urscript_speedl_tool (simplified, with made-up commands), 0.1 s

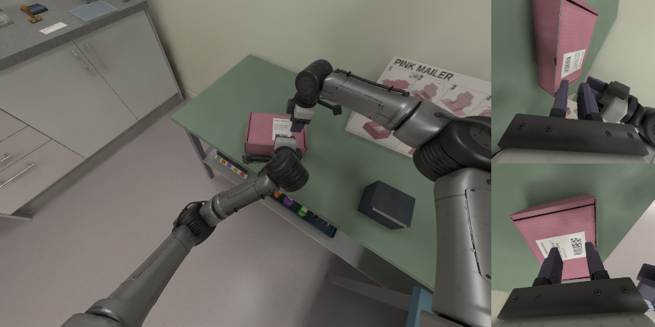R 181 451 404, 0 100 0, -12 0 -99, 40. L 113 436 301, 11 57 81, 7 -82 57, 19. Base. Head 0 62. Camera 604, 0 88 47, 100 0 0

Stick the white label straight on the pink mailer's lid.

right: speedl(in_tool([0.171, 0.007, -0.112, 0.03, 0.00, 0.01]), a=5)
right: rq_move(38)
left: speedl(in_tool([0.053, 0.039, -0.067, -0.02, 0.06, -0.04]), a=5)
left: rq_move(96)
set_base([0.000, 0.000, 0.00])
set_head([0.00, 0.00])
